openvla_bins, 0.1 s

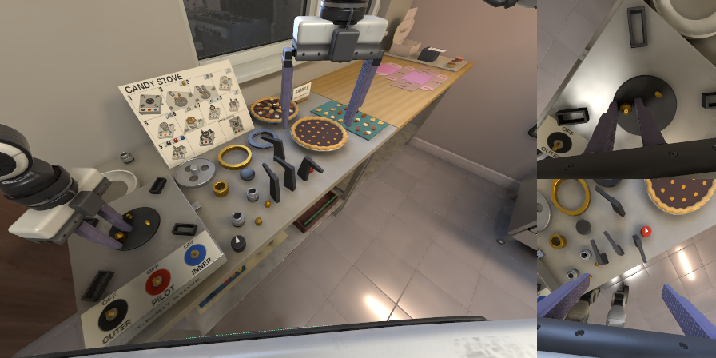R 105 -128 388, 0 65 76, 100 -5 5, 128. L -352 134 422, 0 65 76, 4 -76 65, 31. Base. Camera 492, 0 -65 -76

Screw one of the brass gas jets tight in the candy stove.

128 128 128 128 128 128 255 128 128 128 128 128 128 0 128 128 128
